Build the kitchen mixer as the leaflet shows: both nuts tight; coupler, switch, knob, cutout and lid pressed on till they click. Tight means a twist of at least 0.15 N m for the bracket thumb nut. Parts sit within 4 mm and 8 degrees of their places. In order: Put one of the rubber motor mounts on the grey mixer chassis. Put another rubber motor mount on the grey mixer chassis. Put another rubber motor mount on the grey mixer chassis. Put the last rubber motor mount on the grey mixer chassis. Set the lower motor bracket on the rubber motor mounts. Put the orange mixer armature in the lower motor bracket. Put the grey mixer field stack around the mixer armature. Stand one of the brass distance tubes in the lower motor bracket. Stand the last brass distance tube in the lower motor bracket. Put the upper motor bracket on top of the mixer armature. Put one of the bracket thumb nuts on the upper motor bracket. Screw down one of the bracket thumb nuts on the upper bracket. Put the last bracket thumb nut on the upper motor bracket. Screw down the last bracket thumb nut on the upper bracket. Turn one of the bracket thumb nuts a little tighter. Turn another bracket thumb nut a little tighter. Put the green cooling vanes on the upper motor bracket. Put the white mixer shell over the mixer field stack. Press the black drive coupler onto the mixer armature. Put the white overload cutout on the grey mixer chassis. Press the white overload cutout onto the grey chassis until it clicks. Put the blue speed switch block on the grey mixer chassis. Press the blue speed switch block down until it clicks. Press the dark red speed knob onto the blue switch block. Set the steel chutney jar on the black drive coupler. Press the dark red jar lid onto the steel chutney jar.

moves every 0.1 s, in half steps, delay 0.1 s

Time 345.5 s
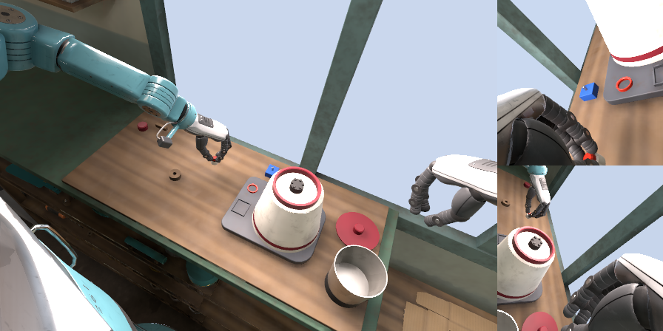C549 R577593304501600500470500595007t515536625i524557626m507558625e565566218 L493647374504600501403504477006t515465624i524445625m506442626e400575378

L585496440e587506484
L577500447e580508480
L560510459e563514479
R500498500 L541518472
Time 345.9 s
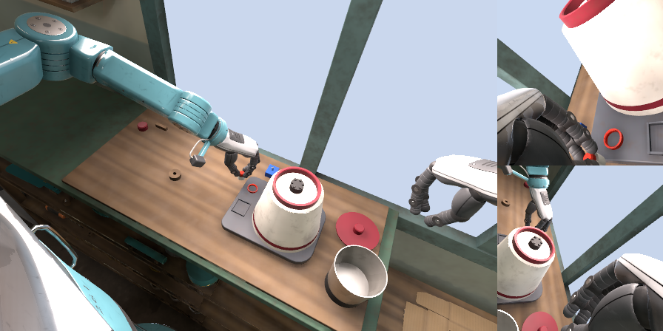C549 R577593304501600500470500595007t515536625i524557626m507558625e565566218 L511646361504600501403504477006t515465624i524445625m506442626e418577374

L520516485
L509506495
Lt501487496i499507498m500509495
hold
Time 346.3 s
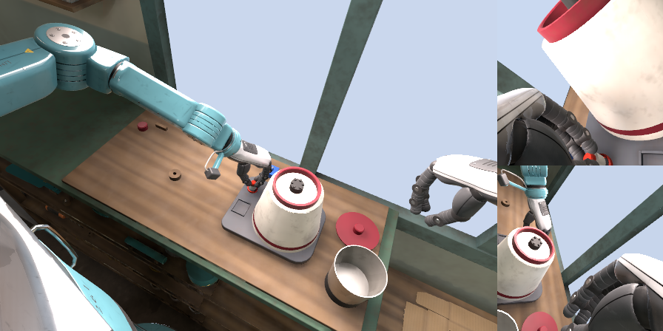C549 R577593304501600500470500595007t515536625i524557626m507558625e565566218 L517649357504600501403504477006t515465624i524445625m506442626e424579372

hold
L498504501499500498500
L496508501501500497500
L498512501
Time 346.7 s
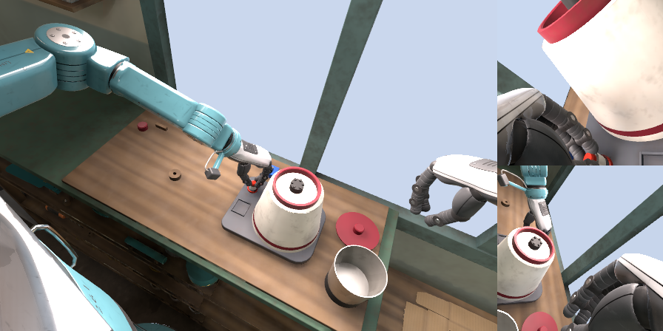C549 R577593304501600500470500595007t515536625i524557626m507558625e565566218 L517649357504600501403504477006t515465624i524446626m507442626e424579372

L500512500
hold
hold
hold
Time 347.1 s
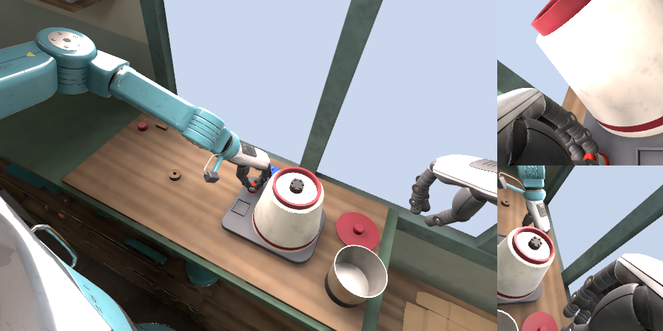C549 R577593304501600500470500595007t515536625i524557626m507558625e565566218 L516651358505600501403505477006t515465624i524446626m507442626e424581372

Lt501493498i499503499m499505498
Lt500501500i500501500m500501500
Li500499500m500499500
Lt500502500i500498500m500498500
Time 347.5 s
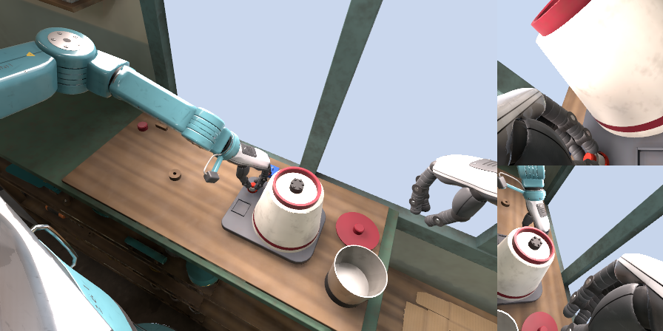C549 R577593303501600500470500595007t515536625i524557626m507558625e565566218 L516651357505600501403505477007t515465624i525445626m506442626e424581372

Lt500502500i500497500m500497500
Lt500503500i500497500m500496500
Lt500505500i501491500m500496500
Lt500504500i500491499
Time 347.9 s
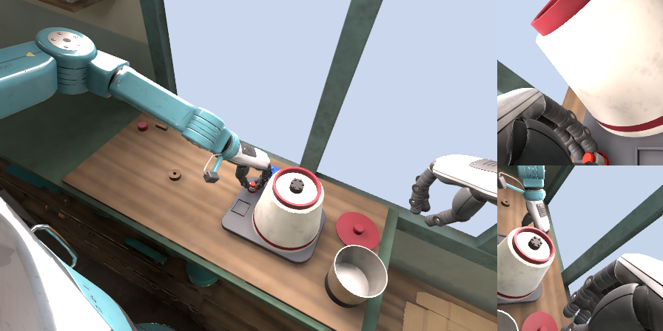C549 R577593304501600500470500595007t515536625i524557626m507558625e565566218 L516651358505600501403505477014t515469624i525442626m507438626e424581372

Lt500501500i499494499
L500500500t500499500i499499499
Li499502500m500500499
hold
L500496500
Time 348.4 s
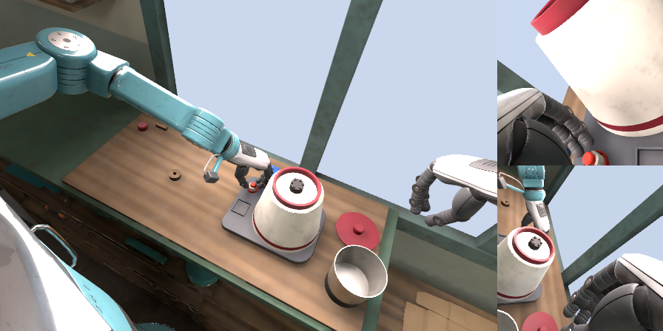C549 R577593304501600500470500595007t515536625i524557626m507558625e565566218 L516651358505600501403505477019t515470624i524436625m506436625e424581372

L500490500
L500484500
L503484501499500503500
L503486501
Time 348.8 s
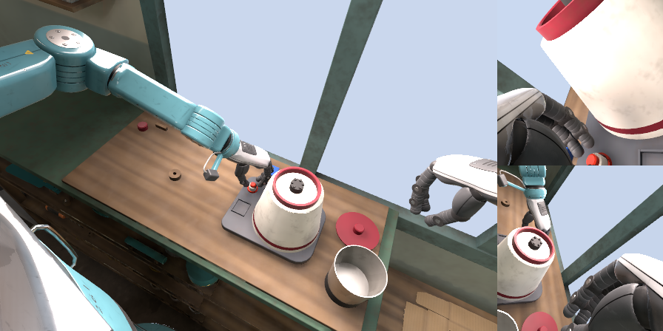C549 R577593304501600500470500595007t515536625i524557626m507558625e565566218 L516649358505600501403505477019t515470624i524437625m506436625e424579372

hold
hold
hold
Lt500496500i500504500m500504500
hold
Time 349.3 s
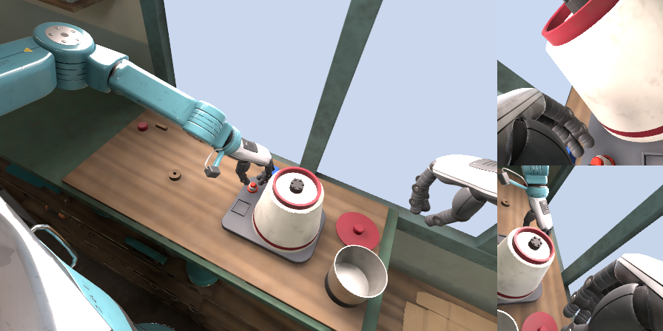C549 R577593304501600500470500595007t515536625i524557626m507558625e565566218 L517648358504600501403504477018t515470624i524437625m506436625e424579372

Lt500496500i500504500m500504500
Lt500496500i500504500m500504500
Lt500496500i500504500m500504500
Lt500496500i500504500m500505500
